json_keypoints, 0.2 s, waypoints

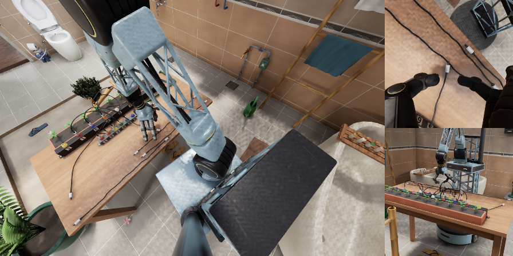R 504 88 85, -20 -13 -97, -78 61 9, 37, tips 0 -32 158, 30 124 157, 0 29 160, -30 125 157. Base. Camera -7 163 830, 39 -30 -87, -61 -79 0
{"arm": {"points": [528.3, 103.2, 201.8, 526.4, 70.5, 82.8, 481.3, 105.8, 87.8], "thumb": [0.0, -31.9, 158.1], "index": [30.3, 124.2, 156.8], "middle": [0.0, 28.8, 160.0], "ring": [-30.3, 124.9, 156.8]}, "base": [0.0, 0.0, 0.000]}

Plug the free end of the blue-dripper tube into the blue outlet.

{"arm": {"points": [527.5, 101.8, 175.5, 520.8, 72.2, 56.9, 484.2, 103.6, 61.0], "thumb": [0.0, -27.2, 158.0], "index": [30.3, 124.5, 156.6], "middle": [0.0, 23.8, 159.9], "ring": [-30.3, 125.2, 156.9]}}
